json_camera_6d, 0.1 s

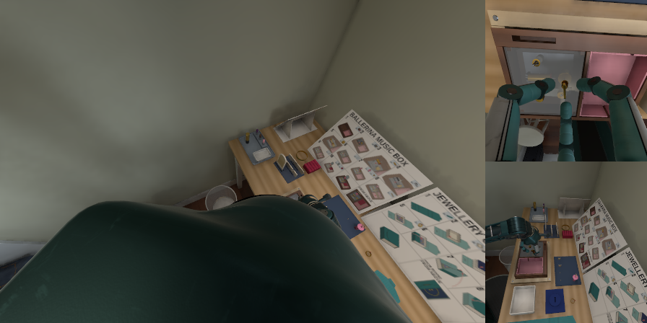R 257 237 728, 0 48 87, -3 87 -48, 37, tips 0 -27 153, 23 13 153, -23 13 152. Base. Camera 1607, 0 -48 -88
{"arm": {"position": [0.257, 0.237, 0.728], "rotation": [0.999, 0.028, -0.018, -0.033, 0.874, -0.484], "gripper": 0.037, "thumb": [0.000, -0.027, 0.153], "index": [0.023, 0.013, 0.153], "middle": [-0.023, 0.013, 0.152]}, "base": [0.000, 0.000, 0.000]}

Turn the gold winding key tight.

{"arm": {"position": [0.259, 0.236, 0.729], "rotation": [0.987, -0.136, 0.083, 0.159, 0.867, -0.471], "gripper": 0.037, "thumb": [0.000, -0.027, 0.153], "index": [0.023, 0.014, 0.152], "middle": [-0.024, 0.014, 0.152]}, "base": [0.000, 0.000, 0.000]}
